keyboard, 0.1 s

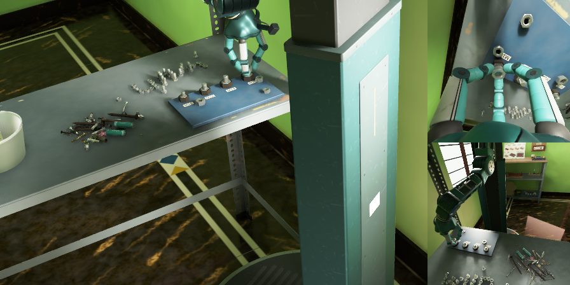R -15 824 1629, 0 100 0, -91 0 -42, 20, tips 0 -19 152, 16 9 152, -16 9 152. Base. Camera 1566, -6 54 84, 99 12 0

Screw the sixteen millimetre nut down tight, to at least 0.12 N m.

> r1 s1 e12 x15
